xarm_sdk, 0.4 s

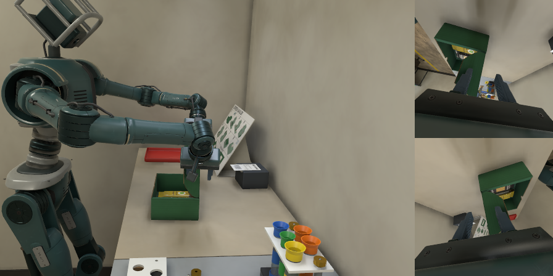R 533 -235 1023, 3 64 -77, -100 4 0, 50. L 534 71 1024, 2 -65 -76, 100 4 -1, 50. Base. Camera 490 -1264 1403, 6 97 -24, 100 -5 5
right.set_servo_cartesian([533.0, -234.7, 1023.3, 179.9, 39.7, -92.7])
right.set_gripper_position(384)
left.set_servo_cartesian([534.3, 71.0, 1024.1, -179.1, 40.4, 92.8])
left.set_gripper_position(388)
base.move(0.0, 0.0, 0.0)

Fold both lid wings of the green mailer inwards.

right.set_servo_cartesian([525.8, -174.7, 1022.9, 180.7, 39.9, -90.0])
right.set_gripper_position(284)
left.set_servo_cartesian([525.4, 10.7, 1023.2, -179.9, 40.5, 90.0])
left.set_gripper_position(287)
